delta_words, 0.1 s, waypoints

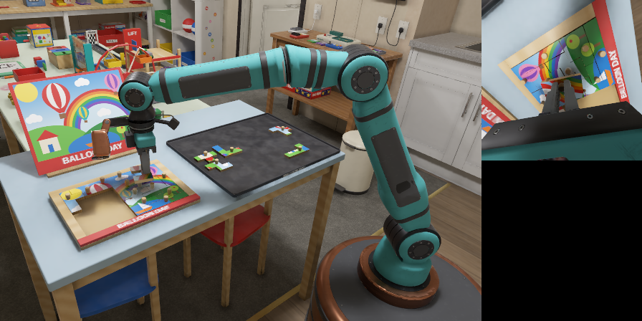R -235 560 894, 1 100 1, 40 0 -92, 11. Camera 1422, 3 50 86, 100 -6 0

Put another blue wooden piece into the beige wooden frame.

R left 66 down 3 near 47 ccw 12 close 11
